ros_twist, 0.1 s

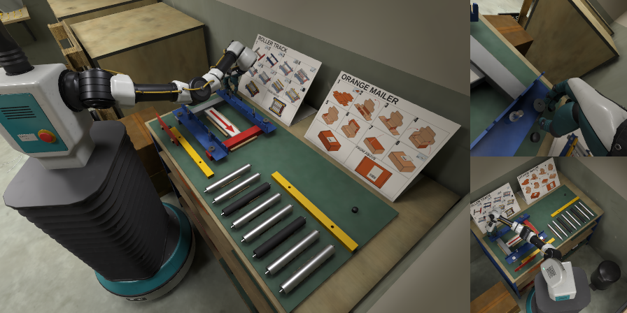R 494 -578 61, 0 0 -100, 72 70 0, 27, tips 15 25 124, 23 67 125, 7 66 125, -10 41 66, -21 39 60. Base. Camera -639 -605 757, 69 3 -73, -3 -100 -6

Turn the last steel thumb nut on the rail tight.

twist: {linear: {x: -0.027, y: 0.034, z: -0.007}, angular: {x: -0.01, y: -0.01, z: 0.56}}
gripper: {position: 0.030}
thumb: {thumb_x: 0.000, thumb_y: 0.000, thumb_z: 0.000}
index: {index_x: 0.004, index_y: 0.015, index_z: 0.000}
middle: {middle_x: 0.000, middle_y: 0.009, middle_z: 0.010}
ring: {ring_x: 0.000, ring_y: 0.000, ring_z: 0.000}
little: {little_x: 0.000, little_y: 0.000, little_z: 0.000}
cmd_vel: {linear: {x: 0.000, y: 0.000}, angular: {z: 0.00}}
